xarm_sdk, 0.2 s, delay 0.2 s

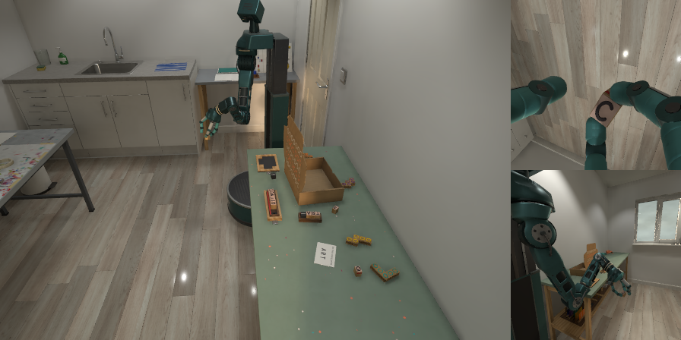R 383 264 103, 45 9 -89, -72 63 -30, 37, tips 0 -36 152, 20 11 156, -19 11 155. Base. Camera 438 1927 929, -17 -81 -55, -98 21 -1
arm.set_servo_cartesian([383.5, 264.2, 103.1, -161.4, 20.6, -124.6])
arm.set_gripper_position(214)
arm.move_thumb(0.0, -36.3, 152.2)
arm.move_index(19.8, 11.4, 155.7)
arm.move_middle(-18.7, 10.8, 155.3)
base.move(0.0, 0.0, 0.0)

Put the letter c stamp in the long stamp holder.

arm.set_servo_cartesian([383.2, 264.3, 103.2, -161.4, 20.6, -124.6])
arm.set_gripper_position(129)
arm.move_thumb(0.0, -36.4, 152.3)
arm.move_index(13.3, 7.7, 153.7)
arm.move_middle(-11.5, 7.3, 152.8)
base.move(96.3, 6.9, 8.6)
